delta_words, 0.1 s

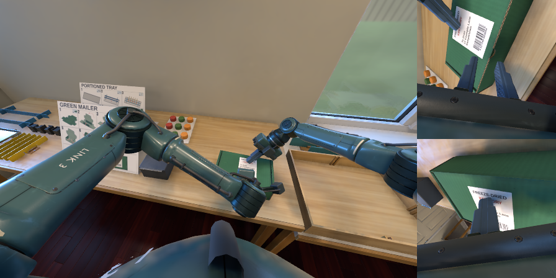R 179 490 419, -59 80 -5, 79 57 -22, 0. L 121 460 288, 18 74 64, -11 67 -74, 29. Base. Camera 584, 0 66 75, 100 0 0

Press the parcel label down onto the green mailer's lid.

R left 5 up 4 near 20 tipaway 0 open 1 L left 44 up 15 away 14 tipnear 13 ccw 7 tipright 1 open 11 B500500500
